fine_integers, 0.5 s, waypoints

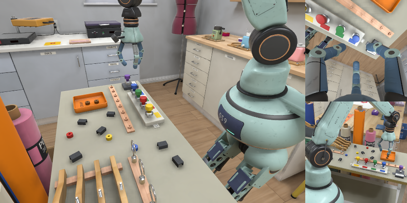R 390 -272 174, 1 0 -100, 11 -99 0, 53, tips 0 -35 146, 30 17 147, -30 18 147. Base. Camera 507 478 412, -23 -84 -50, -96 26 1
39011,-27205,17398,31347,1791,93,5346,0,-3479,14626,3005,1736,14675,-2994,1753,14688,0,0,0

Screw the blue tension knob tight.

done
